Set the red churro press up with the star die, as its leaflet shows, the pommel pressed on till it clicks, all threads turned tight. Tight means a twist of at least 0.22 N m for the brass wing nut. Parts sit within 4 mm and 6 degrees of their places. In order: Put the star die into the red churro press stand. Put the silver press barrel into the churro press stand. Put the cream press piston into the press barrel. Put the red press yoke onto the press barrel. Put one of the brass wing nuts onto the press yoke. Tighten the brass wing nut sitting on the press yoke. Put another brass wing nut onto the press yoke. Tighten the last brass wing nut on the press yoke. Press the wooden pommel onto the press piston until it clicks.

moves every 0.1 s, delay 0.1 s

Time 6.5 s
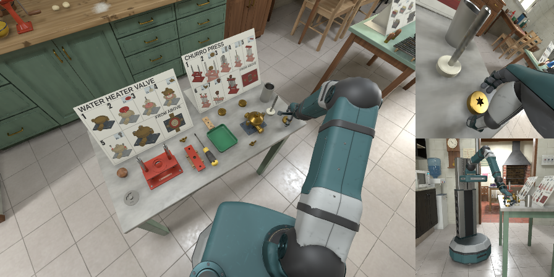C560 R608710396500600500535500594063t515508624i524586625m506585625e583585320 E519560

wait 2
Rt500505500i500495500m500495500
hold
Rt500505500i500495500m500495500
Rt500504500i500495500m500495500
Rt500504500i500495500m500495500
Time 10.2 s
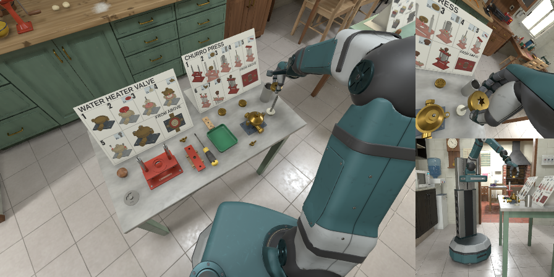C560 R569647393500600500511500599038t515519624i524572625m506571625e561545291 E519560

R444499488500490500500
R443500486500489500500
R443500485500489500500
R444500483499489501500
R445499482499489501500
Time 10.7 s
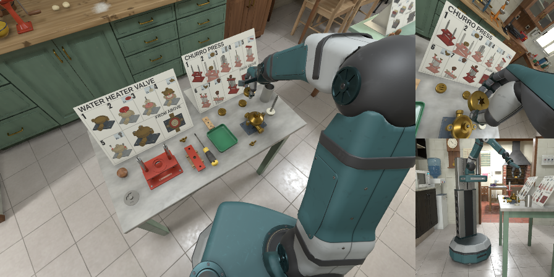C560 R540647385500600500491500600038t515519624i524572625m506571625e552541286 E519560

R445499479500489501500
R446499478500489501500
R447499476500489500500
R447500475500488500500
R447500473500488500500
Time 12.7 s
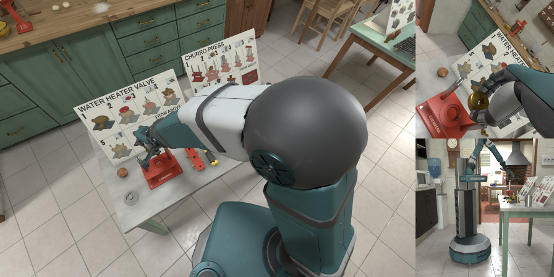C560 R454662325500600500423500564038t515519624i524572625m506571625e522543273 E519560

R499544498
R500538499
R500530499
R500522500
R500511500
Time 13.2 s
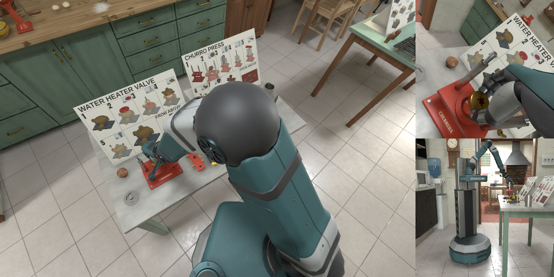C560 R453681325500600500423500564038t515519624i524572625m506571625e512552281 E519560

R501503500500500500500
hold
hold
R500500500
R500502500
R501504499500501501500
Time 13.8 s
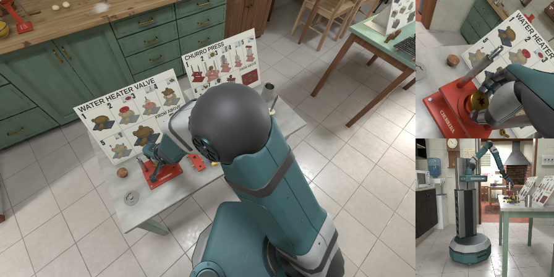C560 R453683325500600500423500564038t515519624i524572625m506571625e511553282 E519560

R501504499
R501505500500501501500
R500505500
R500505500
hold
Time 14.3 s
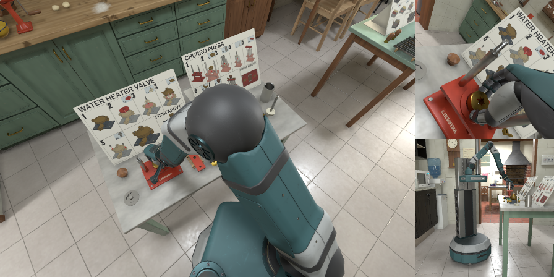C560 R453686325498600500424499565038t515519624i524572625m506571625e510555283 E519560

hold
R501500500
hold
Rt501513498i499494499m500494499
Rt500504500i500498500m500498500
Rt500499500i500501500m500501500
Rt500497500i500503500m500503500
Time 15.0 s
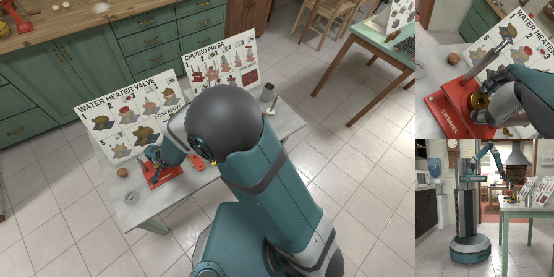C560 R453686325498600500424499565039t515518625i524572626m506572626e510555283 E519560

Rt500495500i500505500m500505500
Rt500491499i500510499m500511499
Rt500491500i500508500m500508500
Rt500496500i500505500
Rt500501500i500501500m500501500
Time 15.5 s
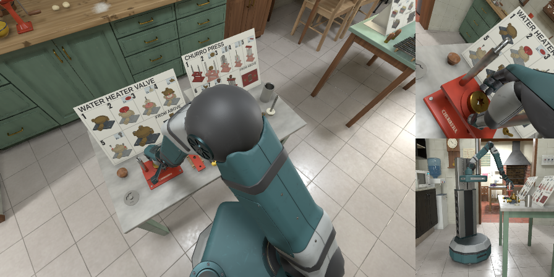C560 R453686325498600500424499565058t515509624i524582625m506582626e510555283 E519560

hold
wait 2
R500484500t500491500i500509500m500509500
R500467500
R500453499
R501447499
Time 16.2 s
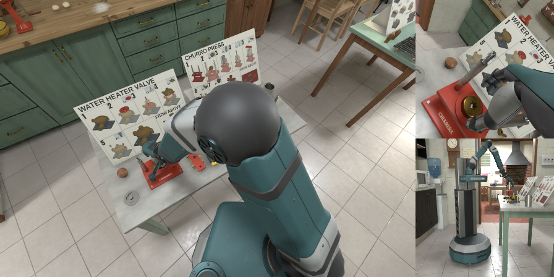C560 R453674325498600500424498565073t515503624i524591625m506591625e516548278 E519560

R500445500
R503447502499501500500
R513457511499504500500
R526470522500507500500
R536487531500510499500
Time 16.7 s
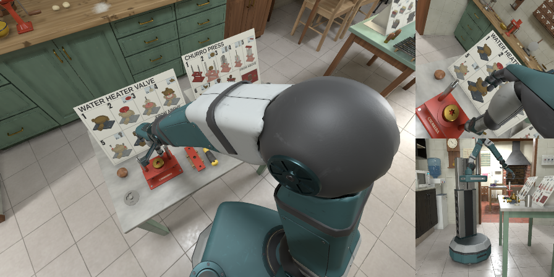C560 R459650329498600500428498569075t515502624i524591625m506591625e531538268 E519560

R541498535499512499500
R544505537500513500500
R545507537500513500500
R546508537500512499500
R546508538500512499500
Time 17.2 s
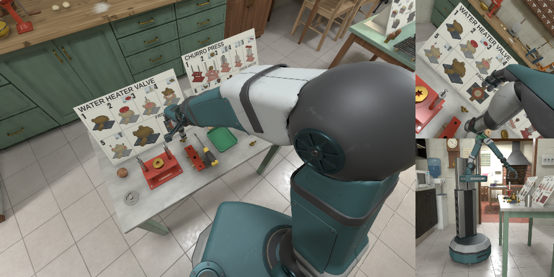C560 R480651347499600500445500583075t515502624i524591625m506591625e536538273 E519560

R546510538501512500500
R545511537501512500500
R546512538500512499500
R546512538500511499500
R546512537501511499500
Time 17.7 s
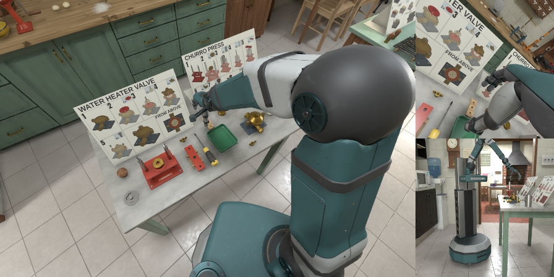C560 R502657366499600500464500593075t515502624i524591625m506591625e540541283 E519560

R546512536501511500500
R545513536501511500500
R545513536500510499500
R546513537500509499500
R546513536501509499500
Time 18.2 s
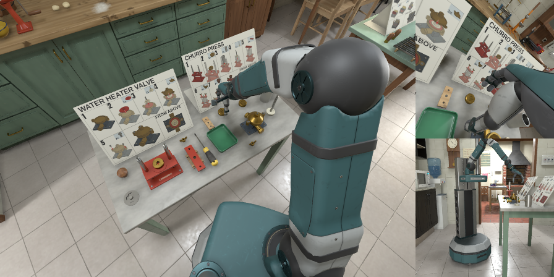C560 R525663385499600499482501598075t515502624i524591625m506591625e546548296 E519560

R545513536501509500500
R545512536501509500500
R545511536501508500500
R545511535501508499500
R545511535500507499500
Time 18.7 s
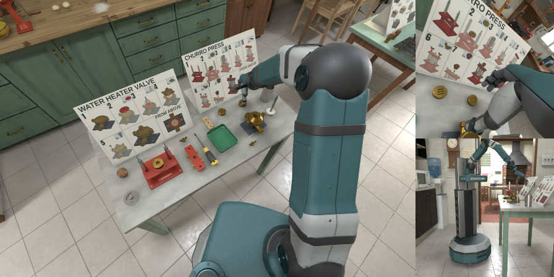C560 R547669404499600500498500600075t515502624i524591625m506591625e554559308 E519560

R545510536500507500500
R545508536501507500500
R544507535501507500500
R543506534501506500500
R541505533501505499500
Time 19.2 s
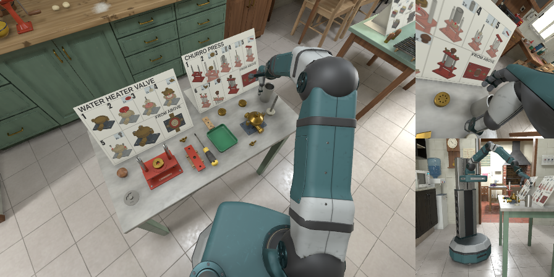C560 R570673423499600499511501599075t515502624i524591625m506591625e563574319 E519560

R536505529501504499500
R530505524501504500500
R523507518501503500500
R516509513501502500500
R509507506
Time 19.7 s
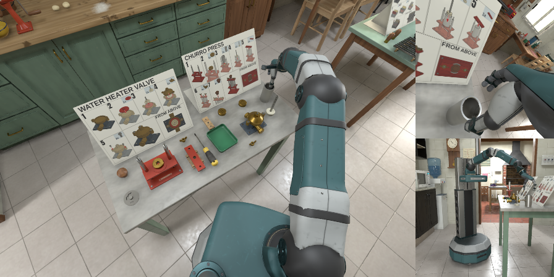C560 R584677434500600499517501599075t515502624i524591625m506591625e569590325 E519560

hold
hold
R500500500
R500502500
R500513499
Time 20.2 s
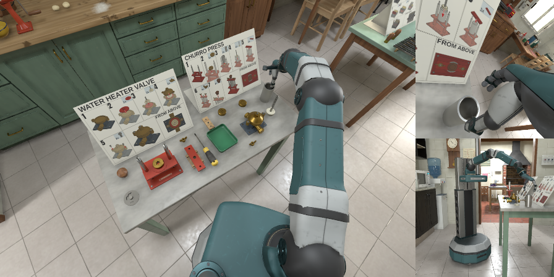C560 R585678435500600500517500598075t515502624i524591625m506591625e569591325 E519560

R499523497
R499529498
R500527499
R500522499
R500515500
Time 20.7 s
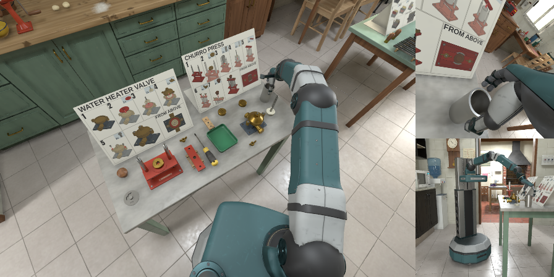C560 R584690434500600500517500598075t515502624i524591625m506591625e570598327 E519560

R500508500
hold
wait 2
R500500500t500506500i500494500m500495500
hold
Rt500506500i500494500m500495500
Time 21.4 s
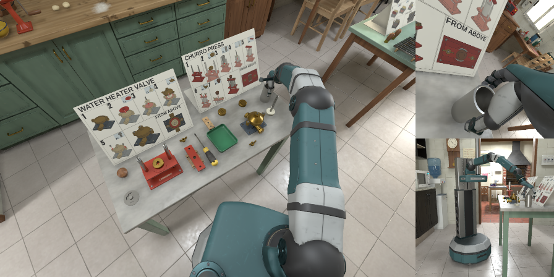C560 R584692434500600500517500598070t515504624i524588625m506589625e570599328 E519560

Rt500505500i500494500m500495500
Rt500505500i500494500m500495500
Rt500505500i500495500m500495500
Rt500504500i500495500m500495500
Rt500504500i500495500m500495500
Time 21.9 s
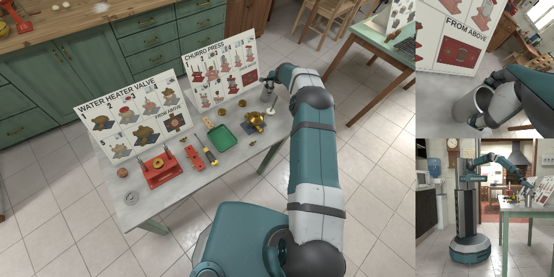C560 R584692434500600500517500598054t516512624i524580625m506581626e570599328 E519560

Rt500499500i499500500m500495500
Rt500505500i499498500m500498499
Rt500516498i499493499m500494498
Rt501526496i499488499m500490497
Rt502527495i499487498m500488497
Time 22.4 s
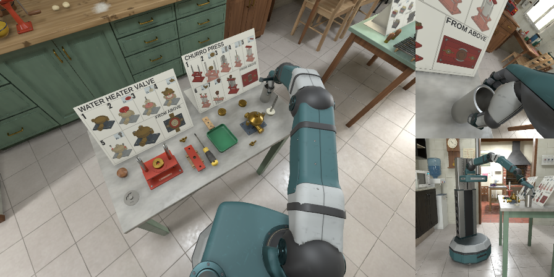C560 R584692434500600500517500598050t515513624i524578625m506579625e570599328 E519560

Rt502528495i499486498m500486497
hold
hold
hold
R500485500
R499469499
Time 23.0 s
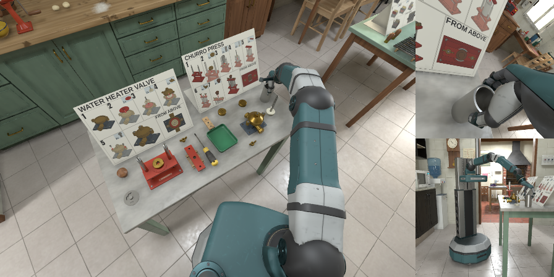C560 R584692434500600500517500598049t515514625i524578625m506578625e570598327 E519560

R491458496501498500500
R480460490500497500500
R467470484500495500500
R456481479500494500500
R452486476500493500500
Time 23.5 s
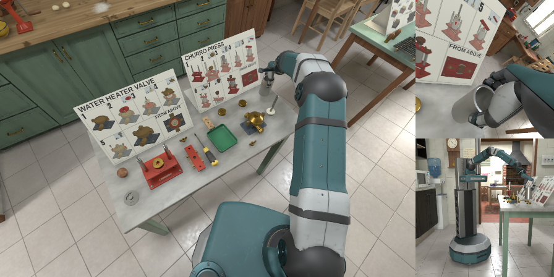C560 R574675429500600501512499599049t515514625i524578625m506578625e564579321 E519560

R451485476499493500500
R452482476499493500500
R453480476499493500500
R454479475499492500500
R454478475499492500500
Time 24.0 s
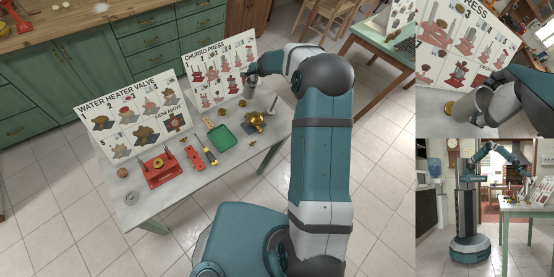C560 R550666416500600501499499600049t515514625i524578625m506578625e554563312 E519560

R454476475500492500500
R455476474500492501500
R456476473499492501500
R457476473499492500500
R457475472499492500500
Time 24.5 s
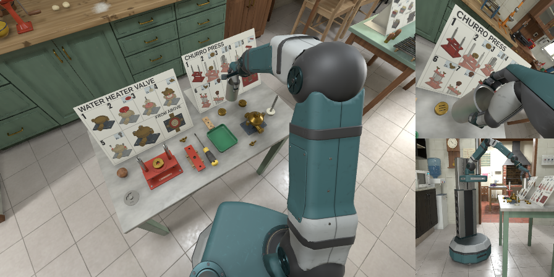C560 R527654402500600501484499599049t515514625i524578625m506578625e546552300 E519560

R457476470499492500500
R458476469500492500500
R459476469500492500500
R459476467499491500500
R460477466499491500500
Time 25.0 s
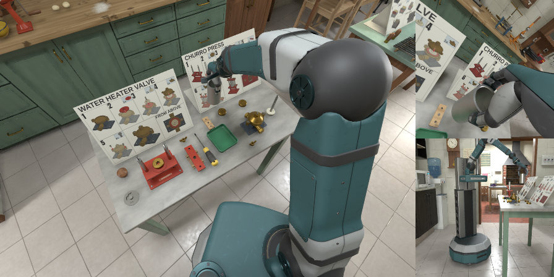C560 R506642386500600501469499595049t515514625i524578625m506578625e541543286 E519560

R461478465500491500500
R461478465500491500500
R461478463499491500500
R462479462499490500500t503528494i498486498
R463481461500490500500
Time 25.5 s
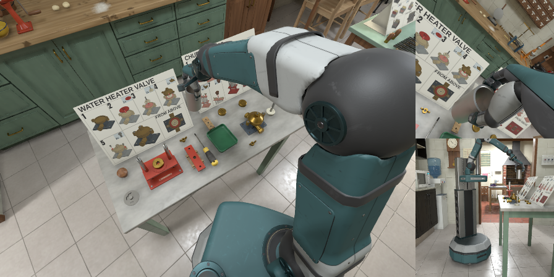C560 R487631367500600500453500588049t515514625i524578625m506578625e540537273 E519560

R463481460500490501500
R463483458499490500500
R464484457499489500500
R464486456500489500500
R465488455500489500500
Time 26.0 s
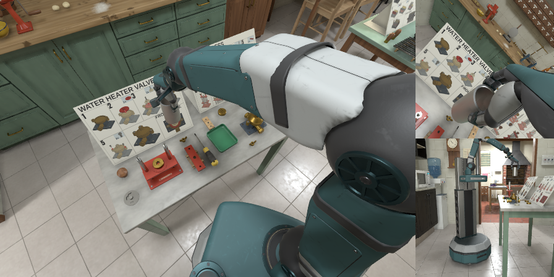C560 R469622346500600501437500578049t516514625i524578626m506578625e541534262 E519560

R465491454499488500500
R467497456499489500500
R474515466500492501500
R483535477500495501500
R491549488499497500500
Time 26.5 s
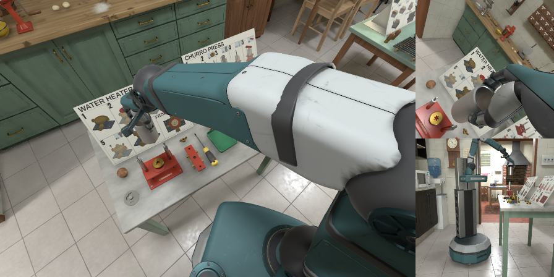C560 R455624327500600501424499565049t516514625i524578626m506578625e539534259 E519560

R496553496
R498552499
R500550499
R500543499
R500536500
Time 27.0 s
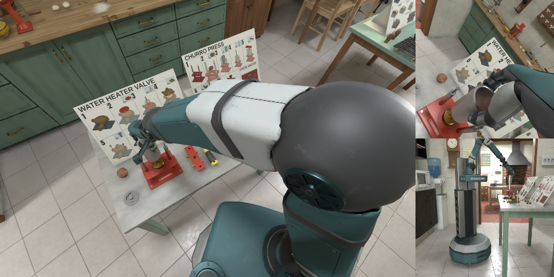C560 R453651324500600500423500564049t516514625i524578626m506578625e527539269 E519560

R500528500
R501522500
R501512499
hold
hold
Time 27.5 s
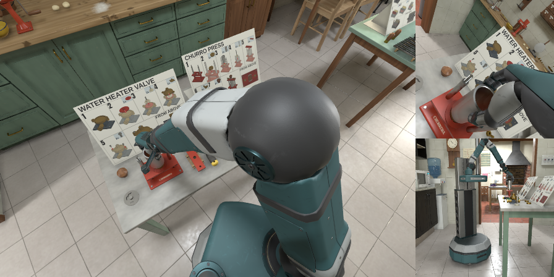C560 R453663324500600500423500564049t516514625i524578626m506578625e522543273 E519560

hold
hold
R500501501
R501503501500501501500
R501505501
R501505501
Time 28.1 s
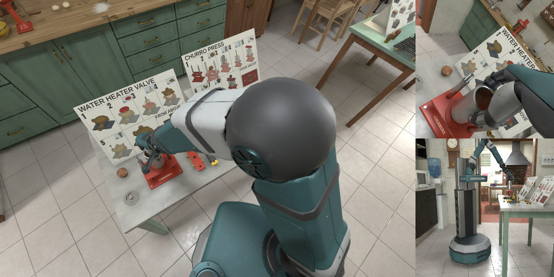C560 R453664324499600500423500564049t516514625i524578626m506578625e521543273 E519560

R500504501
R500504500t501527494i498485497m500487497
R501505500
R501505500
R500504500
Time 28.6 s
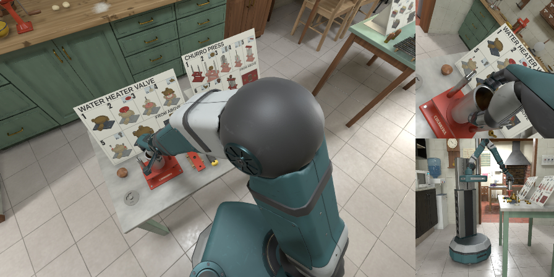C560 R453667325499600500423500564049t516514624i524578625m506578625e519545275 E519560

R500504500
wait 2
R501501500t501521496i499489498m500490498
Rt500507500i500496500m500497500
Rt500499500i500501500m500501500
Rt500497500i500503500m500503500
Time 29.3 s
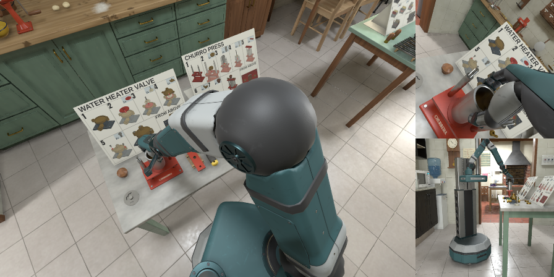C560 R453668325499600500423499564051t515513625i525579626m506579626e519545275 E519560

Rt500495500i499505500m500505500
R500500500t500490500i499510500m500510500
Rt500493500m500508500
Rt500497500i500505500m500504500
hold
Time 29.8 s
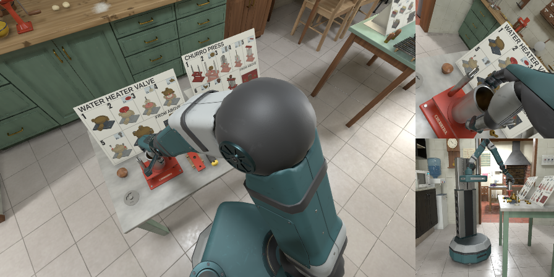C560 R453668325499600500423500564069t515505625i524589626m506589626e519545275 E519560

Ri500499500
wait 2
R500489500
R500478500
R501475499
R501480499
R500489500
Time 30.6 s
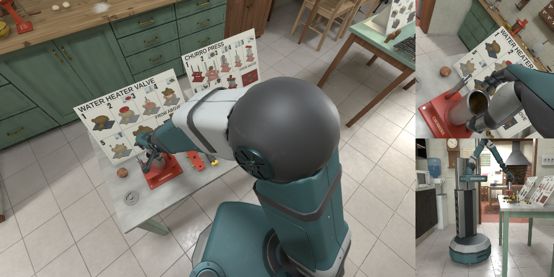C560 R453660325499600500423499564069t515505625i524588626m506589626e523542272 E519560

hold
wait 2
Ri500501500m500499499
Rt500496500i498505500m500488496
Rt500490500i495512500m499465480
Rt500485499i494514499m500460462
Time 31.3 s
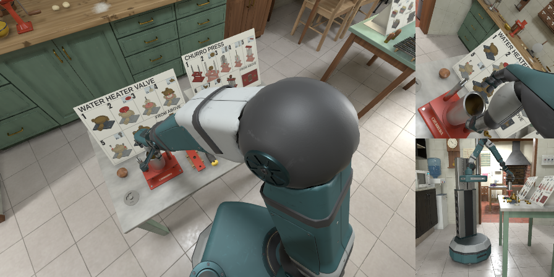C560 R453659325499600500423500564068t515503625i523591626m506581623e524541271 E519560

Rt500487498i494511498m500470458
hold
hold
Rm501499494
Rt500499500i499501500m501500496
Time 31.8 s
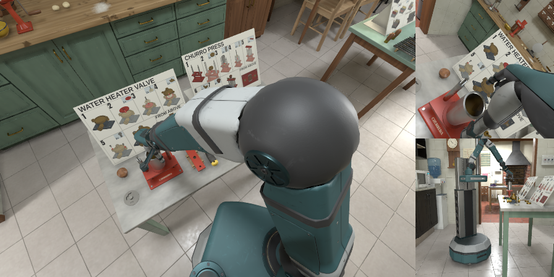C560 R453659325499600500423500564071t515488623i516605624m506544578e524541271 E519560

hold
hold
hold
R511500511500503500500t500517501i500489501
R523500522500507500500i500487501
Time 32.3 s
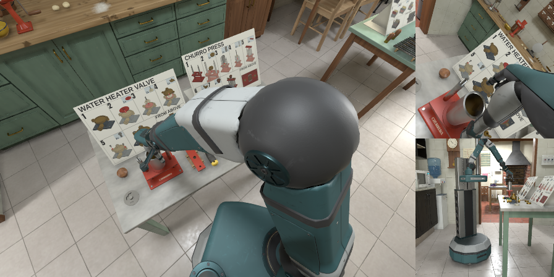C560 R454659325499600500424500565071t515488623i515604624m507544575e525541272 E519560

R533500530501508500500t500514501i500488501
R538501534502508499500t500512500i500489500
R540501536502508498500t500514500i500488500
R542502536503508498500t500513500i500489500
R544502536504507498500t500511500i500489500
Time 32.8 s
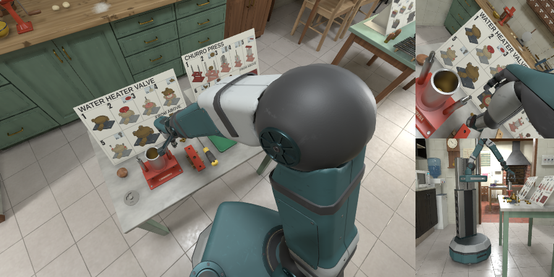C560 R471659342501600502434499575036t515513624i515583626m507544575e531541277 E519560

R545502535504506497500t500509500i500489500
R544502535504505496500t500504499i500494499m500500499
R545503534504505495500t500501500i500495500
R546504533504504495500t500501499i500496499
R546503532504504495500t501511498i502486497m500500498
